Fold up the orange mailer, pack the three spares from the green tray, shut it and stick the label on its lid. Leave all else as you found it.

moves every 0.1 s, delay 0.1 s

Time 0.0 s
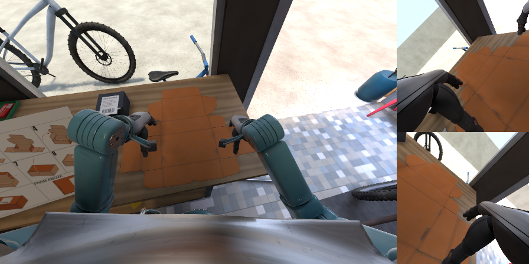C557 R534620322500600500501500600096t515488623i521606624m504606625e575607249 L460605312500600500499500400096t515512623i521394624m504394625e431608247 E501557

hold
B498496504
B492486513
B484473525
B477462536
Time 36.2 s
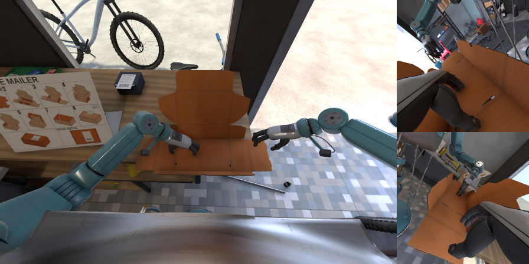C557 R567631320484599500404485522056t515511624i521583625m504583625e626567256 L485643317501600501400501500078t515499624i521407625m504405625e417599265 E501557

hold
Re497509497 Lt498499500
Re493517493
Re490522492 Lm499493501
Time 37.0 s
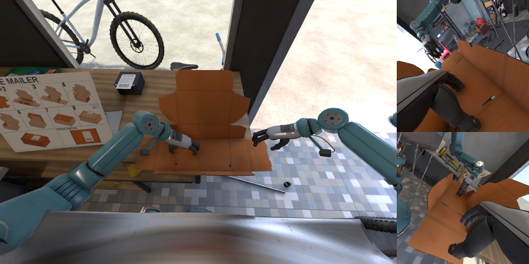C557 R567631320484599500404485522056t515511624i521583625m504583625e619581251 L485643317501600501400501500078t515500624i521407625m504405625e417599265 E501557

Re478526495
Re475526496
Re473525498 Lt497499500
R500501501e475521500
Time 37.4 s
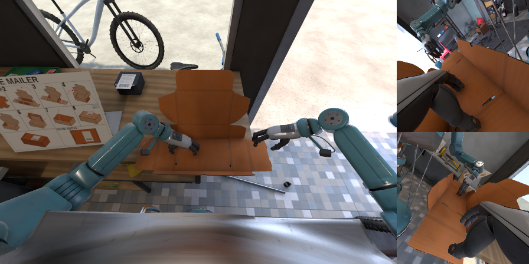C557 R567631320484599500404485522056t515511624i521583625m504583625e609592249 L485643317501600501400501500079t515500624i521407625m504406625e417599265 E501557

Re486511501 Lm499495501
hold
hold
hold
R505518518499499501500
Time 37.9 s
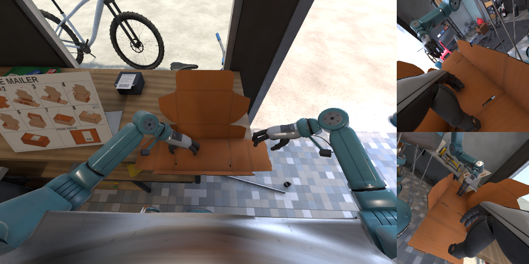C557 R567631320485599500404485522056t515511624i521583625m504583625e605594249 L485643317501600501400501500079t515500624i521407625m504406625e417599265 E501557

R509534535498500501500
R507527546497506501500 Lm500496502
R500510548496511501500
R486501541494510501500
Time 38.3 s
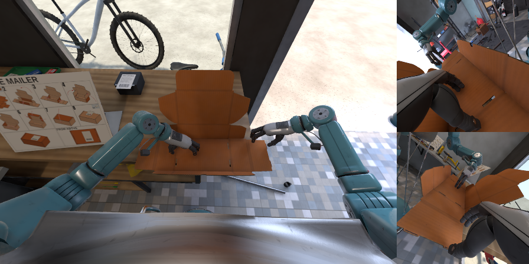C557 R569640334482598497405484527056t515511624i521583625m504583625e598593264 L485643317501600501400501500079t515500624i521407625m504406625e417599265 E501557

R474500529492505501500
R472501507493500501500
R477500486495496500500
R486498473500488499500
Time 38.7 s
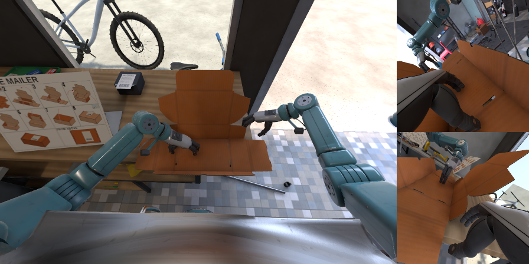C557 R559640341481597488407486534056t515511624i521583625m504583625e592592271 L485643317502600501400502500079t515500624i521407625m504406626e417599264 E501557

R492495469505481499500
R487492471508480499500 Lt498498501
R479490474509483499500 Lm499496501
R471491480510489499500i501500500
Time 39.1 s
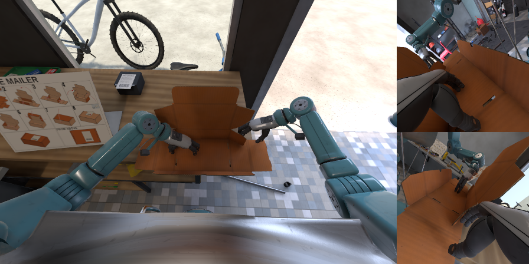C557 R554637329486599492401486509056t515511624i521582625m504583625e595595264 L485643317502600501400502500078t515500625i521407625m504407626e417599265 E501557

R466494487510495500500 Lt498498500
R464497498509498501500 L498510499t500499500i500502501m500499500
R465499508508499500500 Lt500495501i500505501m500502500
R471502515506500500500m501502501 Lt501494501
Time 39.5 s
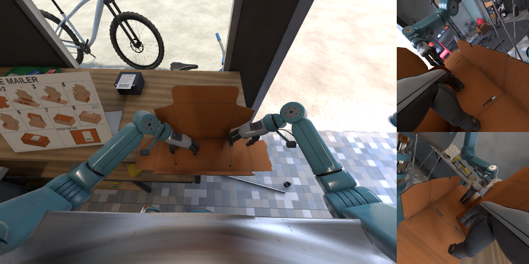C557 R540635325486599505401486500055t515511624i521582625m504582625e591599261 L485643317501600501400501500078t515500625i521408625m504407625e417599265 E501557

R477505517504500500500
R483507516 Lt501492500i500504500m500502500
R488508513501500500500m500501500 Lt501491500
R494505509
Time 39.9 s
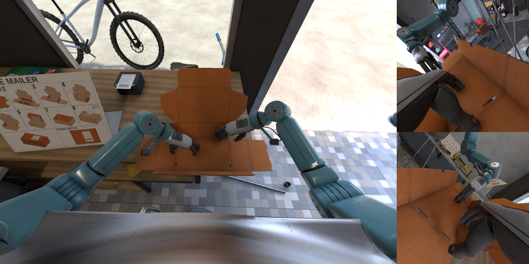C557 R531637332486599509401486499056t515511624i521582625m505583626e585599265 L485643317501600501400501501078t515501625i521409625m504407625e417599265 E501557

Lt500492501
Rm499501500 Lt500494501i500502501
Lt500495501m500501501
Rm499500500 Lt500497500i500501500
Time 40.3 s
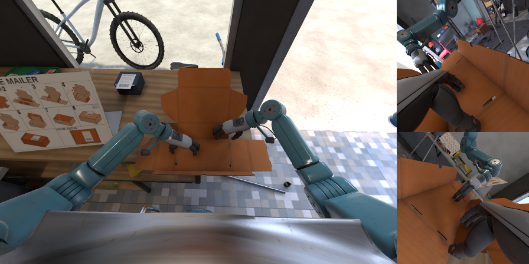C557 R530638333486599510401486499056t515511624i521582625m504583625e584599266 L485643317501600501400501501078t515500625i521409626m504407625e417599265 E501557

hold
Lt500495500i500502500m500502500
Li500501500
Lt500496500m500501500
Lt500497500i499500500
Rm500499500 Lm500500501
R500501502
